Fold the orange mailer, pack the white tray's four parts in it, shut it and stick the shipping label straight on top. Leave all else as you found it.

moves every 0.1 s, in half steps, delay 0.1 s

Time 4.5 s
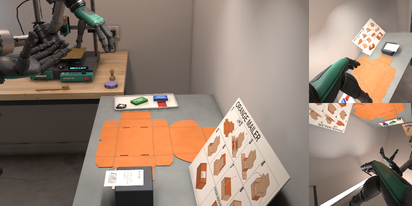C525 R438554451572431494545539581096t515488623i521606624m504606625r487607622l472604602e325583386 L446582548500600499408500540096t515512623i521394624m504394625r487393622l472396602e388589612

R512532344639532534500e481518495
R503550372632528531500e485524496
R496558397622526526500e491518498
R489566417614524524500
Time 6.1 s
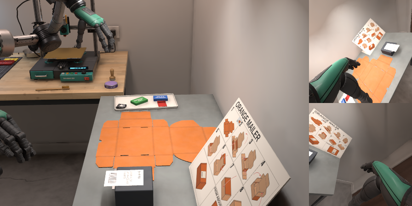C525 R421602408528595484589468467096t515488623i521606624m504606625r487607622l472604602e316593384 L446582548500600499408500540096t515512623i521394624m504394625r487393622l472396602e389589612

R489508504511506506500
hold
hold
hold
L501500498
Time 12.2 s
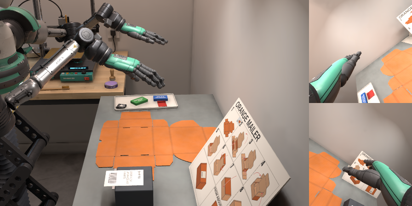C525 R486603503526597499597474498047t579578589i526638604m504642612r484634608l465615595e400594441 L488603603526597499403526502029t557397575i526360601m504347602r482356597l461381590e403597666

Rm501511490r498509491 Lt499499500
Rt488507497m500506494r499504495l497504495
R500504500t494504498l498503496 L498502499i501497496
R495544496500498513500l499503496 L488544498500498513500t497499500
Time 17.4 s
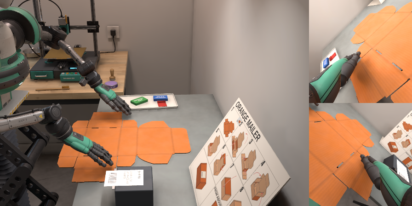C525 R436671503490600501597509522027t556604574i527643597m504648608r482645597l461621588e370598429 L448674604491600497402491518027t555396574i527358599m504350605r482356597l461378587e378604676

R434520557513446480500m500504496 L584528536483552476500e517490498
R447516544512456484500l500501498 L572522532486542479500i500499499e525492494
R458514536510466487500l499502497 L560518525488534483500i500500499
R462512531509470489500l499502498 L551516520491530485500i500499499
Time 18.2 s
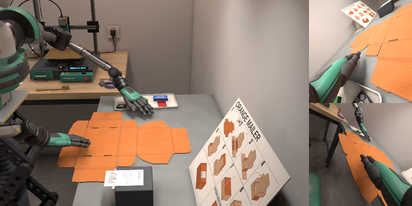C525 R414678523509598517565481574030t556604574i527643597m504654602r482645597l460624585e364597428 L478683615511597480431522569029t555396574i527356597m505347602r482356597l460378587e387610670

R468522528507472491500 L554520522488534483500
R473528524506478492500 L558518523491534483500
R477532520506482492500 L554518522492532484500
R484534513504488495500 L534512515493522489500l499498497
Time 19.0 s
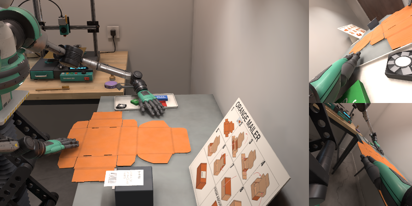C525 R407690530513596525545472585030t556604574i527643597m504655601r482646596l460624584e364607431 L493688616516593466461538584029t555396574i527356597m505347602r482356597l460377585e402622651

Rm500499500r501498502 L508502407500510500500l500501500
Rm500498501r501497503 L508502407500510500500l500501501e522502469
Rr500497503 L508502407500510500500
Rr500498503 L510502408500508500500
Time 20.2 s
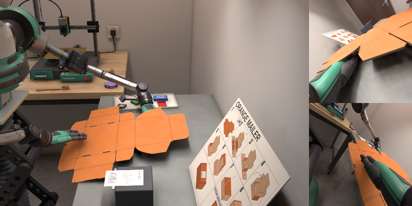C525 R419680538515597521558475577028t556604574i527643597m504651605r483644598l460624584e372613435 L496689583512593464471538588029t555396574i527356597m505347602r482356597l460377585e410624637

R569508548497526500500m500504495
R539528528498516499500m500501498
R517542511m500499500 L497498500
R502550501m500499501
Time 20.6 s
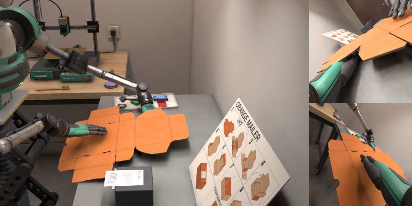C525 R431681546517597517569476568030t556604574i527643597m504655601r483645597l460624584e377622443 L496689583512593464471538588029t555396574i527356597m505347602r482356597l460377585e411624637

R498548499500500500500r500499501
R497536498r500499502
R497524498r500499502
Ri500497504r500498503
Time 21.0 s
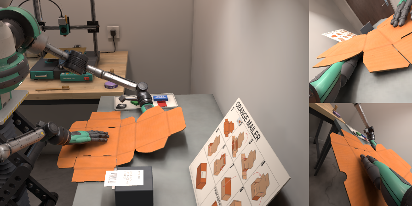C525 R431688546519596519569473567033t556604574i527646593m504658597r482648594l460624584e375626445 L495689583512593464471538588029t555396574i527356597m505347602r482356597l460377585e410624638

Rm501495506r500496505
Ri500496505m501494507
R497526498m501494508r500495506
R497540498i500495506m501493508r501495506 L501494498
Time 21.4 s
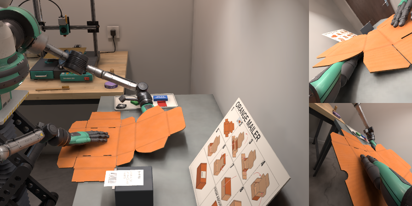C525 R431689546520596519569472567033t556604574i527646594m504657597r482648594l460624584e374627445 L495689582512593464471538588029t555396574i527356597m505347602r482356597l460377585e410624638

R497540498i500494507m501492509r501494507 L498468486500506500500
Rm502490511l500499501 L495440471500514500500
Rm502488514 L487424462502522501500
Ri501492509m502488515r501492510 L476424460502524501500e511472522
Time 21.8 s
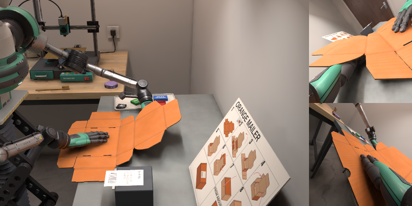C525 R432690547523595522568468566034t556604574i526647592m503658595r482649592l460624583e372628445 L494681579510592463477538589029t555396574i527356597m505347602r482356597l460377585e411622640

Ri501492510m502487515r501491510 L458430469502524501500t499499500e500474536
Ri501491510m502486515r501491511e529496505 L442440479500522500500
Ri501491511m502486516r502490512l501498502 L428456488500518500500t501500500
Ri501490511m502487515r502489512 L418472494499514502500
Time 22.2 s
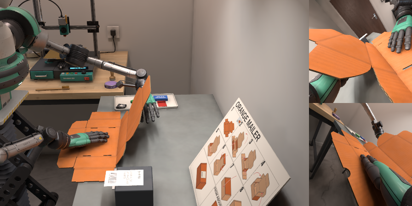C525 R432690547524594522567467566033t556604574i527646593m504657597r482648594l460624584e372627445 L484668573504593463492537592028t552395575i527356597m505347602r482356597l460377585e409618648

Ri500489512m502486515r502490511l501498502 L411490496499510502500t502500499
Ri500488512m503484516 L413506497t503500499
Rm503484516r502489511 L418524496
Ri501488512m503484516r502489512 L427540498t504501499e459504532
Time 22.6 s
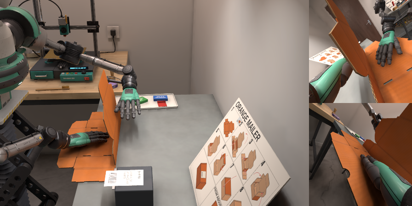C525 R432690547524594523567467566032t556604574i527645594m504656598r482647595l460622585e372627445 L469666572502593463496537593028t551395575i527356597m505347602r482356597l460377585e401618656

Rm503483516r502488512l500499501 L447550499t506502499
Rm503483517r502488512 L472554500t506502500
Ri500488512m503482517l500499501 L494554501t506503500
Rr502488512l500501499 L509554502t504502501
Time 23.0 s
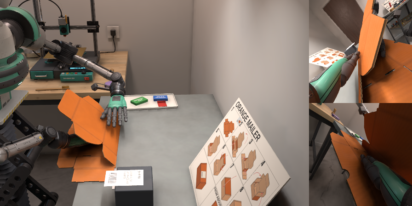C525 R432689547525594523567467566031t556604574i527644596m504655600r482646596l461622586e372628445 L457675571501593462496538592028t555395573i527356597m505347602r482356597l460377585e394620660

Ri500488512m503482517 L514556501
Rm503482517 L513556503t503503504
Rm503481517r502488511 L509544502t503505506
L505532504t503506509
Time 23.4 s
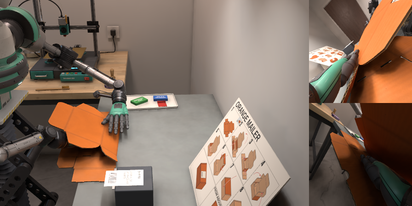C525 R432689547525594523567466566030t556604574i527644596m504655600r482645597l461622585e372627445 L459682571500592460496540592025t556392566i527356597m505347602r482356597l460377585e395624656

Rm503481517r502488511 Lt503506511
Rm503481517r502488511 Lt504507511
Rm503481517 L500524503t502507512
Rr502488512 L503532505t503509513
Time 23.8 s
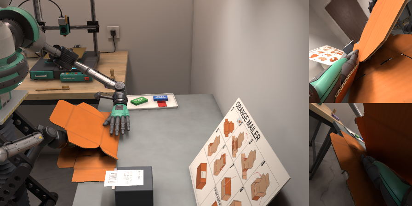C525 R432689547525594523567466566030t556604574i527643597m504654601r482644597l461622585e373628445 L459683571499591460495540591025t555392566i527356597m505347602r482356597l460377585e395625655

Rm503481518r502487512 L506540505t503509514
Rm503480518r503488512 L503542505t503510515
Lt504510515i500503503
Lt507512515i500500499
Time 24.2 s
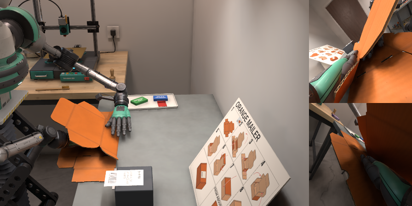C525 R432689547525594523567466566030t556604574i527643597m504654601r482645598l461622585e373627445 L461685571499591459494541591024t550391569i527357597m505347602r482356597l460377585e396626653

Lt509513515i500500499
Rr502488511 Lt509513516i500497496
Lt511514515
Rm503479518r503489511
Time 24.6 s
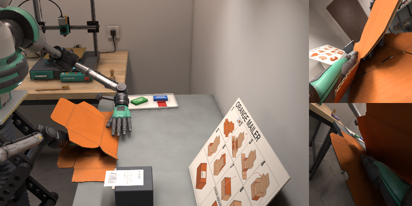C525 R432689547525594523567466566030t556604574i527643597m504654601r482644598l461622585e373628445 L460685571498591458494542591024t549392570i526360601m505347602r482356597l460377585e396626653

Lt512514515
Lt515515514
Lt518516512
Rm504479518r503489510 L495536503t519516512
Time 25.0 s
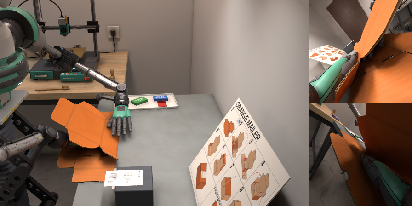C525 R432689547525594523567466566030t556604574i527643597m504654601r482644598l461622585e372628445 L461685571498591458494542591024t548392572i526360601m505347602r482356597l460377585e396626653

Ri500490510
Lt519516512
Ri500490510 Lt518517513
Rr502490510 Lt519517512
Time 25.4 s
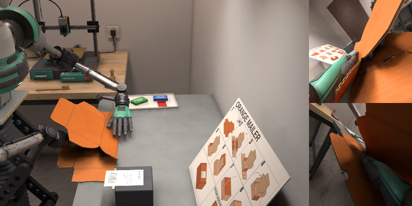C525 R432689547525594523567466566030t556604574i527643597m505654601r483645598l461622585e372628445 L461685570498591458493542591025t550393572i526360601m505347602r482356597l460377585e396626653

Lt520517511
Rm503478518 Lt521518511
Rr502490510
Lt521519512
Lt522520511
Lt522520511
Rm503478519r502490509 Lt523521511
Ri500490509 Lt524521511
L488530506t523522511
Ri499491509r502490510 L491498505t523522512
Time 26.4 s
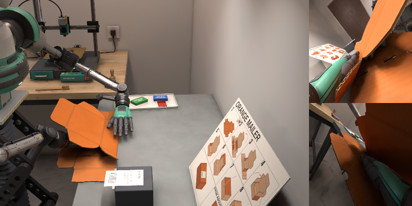C525 R432689547525594523567466566030t556604574i527643597m505654601r483644598l461622585e372627445 L462685570498591458492542591026t553394573i526360601m505347602r482356597l460377585e396626653

Ri499490510 L495462506t522522512e503470528
L511436506t520522511
Ri499491510m502477520r501490510 L526424506t519516505
L547434505t510506499
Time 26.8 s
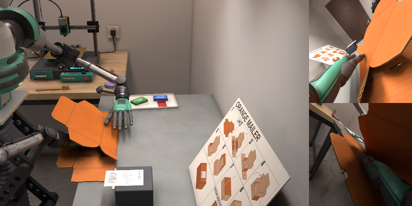C525 R432689547525594523567466566030t556604574i527643597m505654601r483644598l461622585e372628445 L463673571500592462495538592045t568414587i526360601m505347602r482356597l460377585e398620657

R493536492 L563452504t508502496
R506518502i499489510 L571478508501500498500t500496496
R517492514i499489510m503477519r502491509 L569492516501498498500t496494497
R517458504483494518500r501493507 L561502536501494498500t492489494
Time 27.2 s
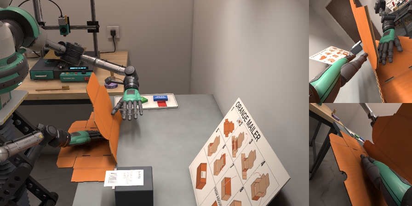C525 R433687548524595522568468566024t556604574i527637603m506648608r484639604l461622585e375627445 L476667573501593463496537593042t571411582i526360601m505347602r482356597l460377585e405619652

R508430486483484518500i498497503r501494505 L552504560503490500500t488488494
R499420456482470516500i500505496m500487508r499505495 L525500587504488501500t490491495e490480528
R491422434482458513500i501508493m498510493r499508492 L493488602507488501500t490494498e468472553
R490430420483454512500i501507493m498520485r498509491 L475482608508488499500t494496498e453470565
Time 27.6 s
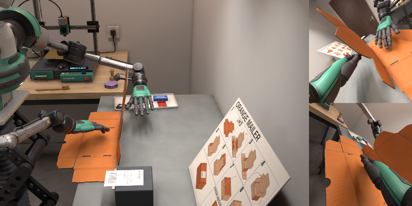C525 R434674543514598515560479578015t556604574i526637604m507631620r484638604l461622585e382617440 L483667586503594465490535593031t560399576i526359601m505347602r482356597l460377585e406617653

R490432420487454510500i500505494m498519484 L472482606507490501500e451470558
R493438425490456510500 L474488602509490502500e453470552
R497454449494468508500m499504495 L475484611509488502500t501500499e452464551
R497478478 L471484623510486503500
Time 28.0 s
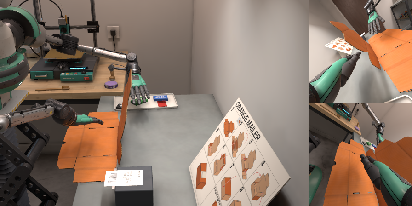C525 R432661526504600509532490594029t556604574i526643597m504653603r482645598l461622585e380594431 L476663611506596471481529594028t556396574i526359601m505347602r482356597l460377585e393609668

L478486598t499500500
R498500499 L488494547503496502500t499500500
Li500501500
Li501497496
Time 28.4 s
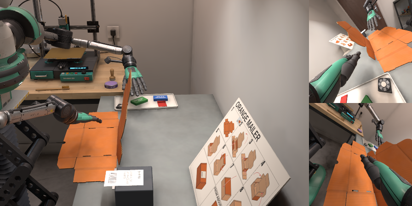C525 R432660526503600509531491595030t556604574i526644597m504654602r482645598l461622585e380593431 L473661624506597475476526594027t555396574i526360602m505347602r482356597l460377585e388605672

hold
hold
hold
R498502503 L499502502
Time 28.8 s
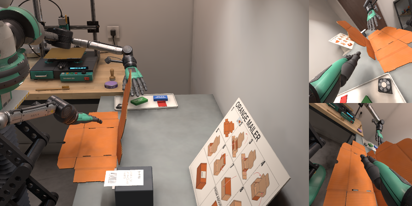C525 R432660526503600509531491595030t556604574i526644597m504654602r482645598l461622585e380593430 L474661624506597475476526594028t555396574i527359601m505347602r482356597l460377585e388605672

Li500501500
L498502499i500497496
hold
hold
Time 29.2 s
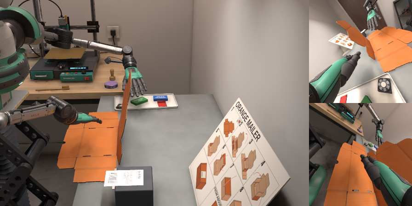C525 R432660526503600509531491595030t556604574i526644597m504654602r482645598l461622585e380593431 L473661624506597475477526594028t555396574i526360601m505347602r482356597l460377585e388605672

Rt501500500 L500500500
Rt518487506i499497503m500498502
Rt530457520i497493506m500492505r502497502l501501500 Li500501500
Rt517424535i496490508m500488505r503496503l503501499 Li500497496
Rt478402535i496490507m500484503r504490505l506501499
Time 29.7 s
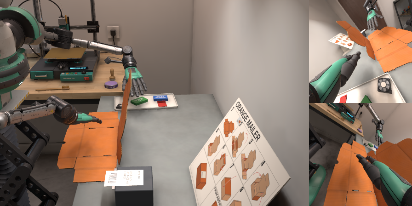C525 R432660526503600509531491595041t574589582i525640600m504650605r483644598l461623585e380593431 L473661624506597475476526594028t555396574i526360601m505347602r482356597l460377585e388605672

Rt437404514m500486501r504490504l507501499
Rt443436497l505503497
Rt465468489r501497501 Li500501500
Rt486488492m500499500 Li501497496
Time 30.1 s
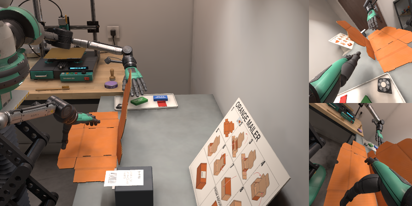C525 R432660526503600509531491595096t530475614i521630607m504631608r488632604l468624585e380593431 L473661624506597475477526594028t555396574i526359600m505347602r482356597l460377585e388605672

Rt498496495
Rt495499498 B496500501
Rt498500499 Li500497496 B485498503
B469496507
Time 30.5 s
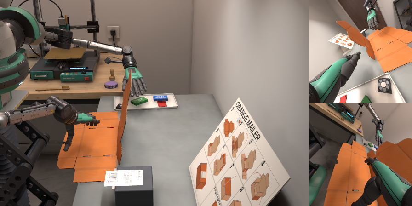C525 R432660526502600509531491595096t517464607i521630607m504630608r488631604l470623586e380593431 L473662624506597475476526594028t555396574i527359600m505347602r482356597l460377585e388605672

Li500501500 B455493510
Li500497496 B445492512
B441491512
B444492512
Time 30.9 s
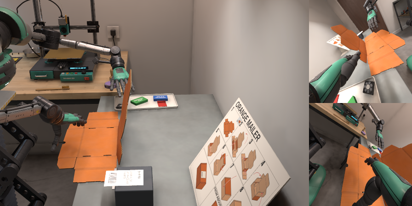C525 R416660526502600509529491595096t515464606i521630607m504630608r488631604l470623586e367593429 L456662625506597475474526593027t555396574i526361602m505347602r482356597l460377585e369605671

B453493510
Li501497496 B467495507
Li500501500 B483498504
Li501497496
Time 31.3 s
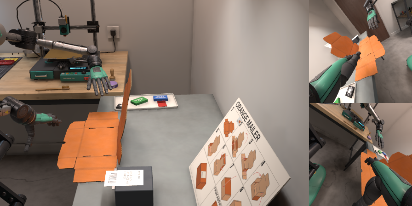C525 R395660525503600509526491596096t515464606i521630607m504630608r488631604l470623586e349593427 L431661625508597475472526592028t556396574i526359601m505347602r482356597l460377585e344605669

hold
hold
Li500497496
Li500501500
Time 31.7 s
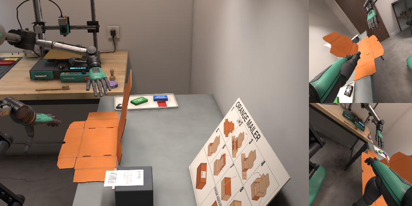C525 R397661525502600509526491596096t515464606i521630607m504630608r488631604l470623586e350593427 L433662625507597475471526592028t556396574i527359600m505347602r482356597l460377585e344605669

Li500497496
hold
R503500500
hold
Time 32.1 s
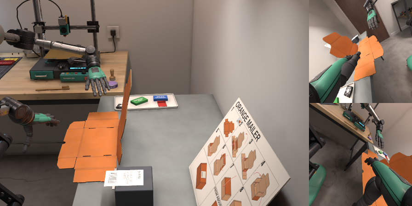C525 R395660525502600509526491596096t515464606i521630607m504630608r488631604l470623586e350593427 L432661625508597475471526592028t556396574i526360601m505347602r482356597l460377585e344605669

Li500501500
Rt500503504i500495504m500496504r500496504l501496505 L484502495503496500500i500497496
Rt500509508i500490508m500490508r500490508l502491509 L443516482509482502500
Rt500511509i500488510m500488510r500487510l502488511 L402532465513470506500
